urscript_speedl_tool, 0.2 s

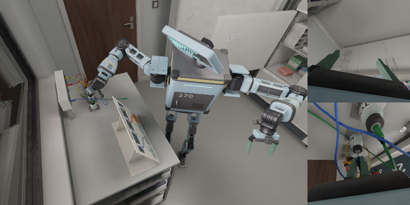R -446 923 969, -56 75 35, -53 1 -85, 10. L 612 832 447, -4 91 -42, 100 1 -9, 110. Base. Camera 1031, 3 73 69, 100 -5 0

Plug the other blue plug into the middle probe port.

speedl(in_tool([0.019, 0.001, 0.024, 0.00, 0.00, 0.00]), a=5) # right
rq_move(255) # right
speedl(in_tool([0.000, 0.000, 0.000, 0.00, 0.00, 0.00]), a=5) # left
rq_move(0) # left
set_base([0.000, 0.000, 0.00])
